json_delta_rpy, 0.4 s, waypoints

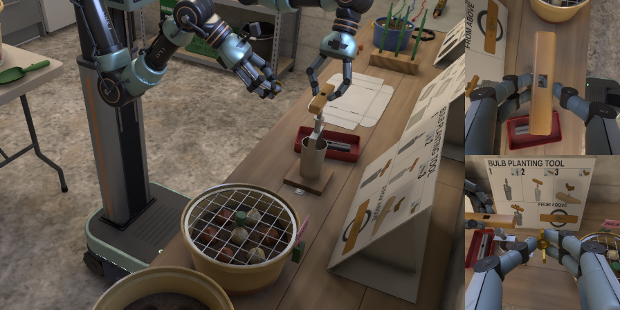R 585 -213 332, 77 16 -62, 20 -98 0, 7, tips 0 -15 145, 12 9 146, -12 10 146. L 656 -54 269, -1 -46 -89, -100 -7 5, 22, tips 0 20 145, 12 -19 147, -12 -18 146. Base. Camera 935 -1042 804, -38 71 -59, 87 49 4

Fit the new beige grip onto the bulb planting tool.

{"right": {"position": {"x": 0.1, "y": 0.1, "z": 0.0}, "grip": 0.00, "thumb": {"thumb_x": 0.0, "thumb_y": 11.4, "thumb_z": -4.9}, "index": {"index_x": 0.0, "index_y": -8.8, "index_z": -3.8}, "middle": {"middle_x": 0.0, "middle_y": -9.2, "middle_z": -3.9}}, "left": {"position": {"x": -1.1, "y": 1.3, "z": -9.6}, "rotation": {"roll": -0.2, "pitch": -1.7, "yaw": 0.8}, "grip": 0.06, "thumb": {"thumb_x": 0.0, "thumb_y": -21.1, "thumb_z": -9.0}, "index": {"index_x": 0.0, "index_y": 17.9, "index_z": -7.0}, "middle": {"middle_x": 0.0, "middle_y": 16.9, "middle_z": -6.9}}, "base": {"forward": 0.0, "left": 0.2, "turn_left": 0.0}}
